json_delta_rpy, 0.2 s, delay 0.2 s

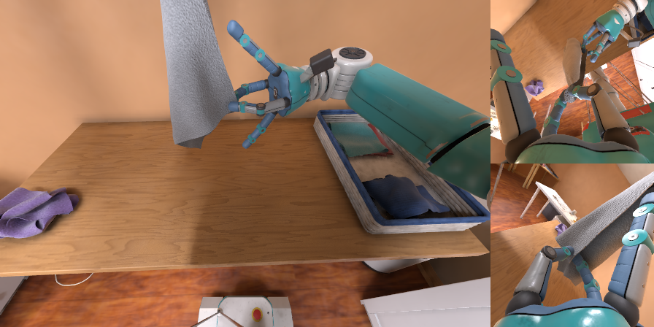R 420 19 205, -34 94 -9, 94 34 0, 0, tips 0 -5 122, 98 0 106, 0 6 121, -98 0 106. L 434 68 413, 0 0 -100, 26 -97 0, 0, tips 0 1 119, 98 0 107, 0 -11 123, -99 0 106. Base. Head 0 48. Camera 155 0 354, 67 0 -74, 0 -100 0

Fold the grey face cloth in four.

{"right": {"position": {"x": -0.8, "y": -2.5, "z": 0.9}, "rotation": {"roll": -0.9, "pitch": -0.5, "yaw": -1.1}}, "left": {"position": {"x": -0.6, "y": 1.1, "z": -0.9}, "rotation": {"roll": -1.1, "pitch": 0.3, "yaw": 3.8}}}
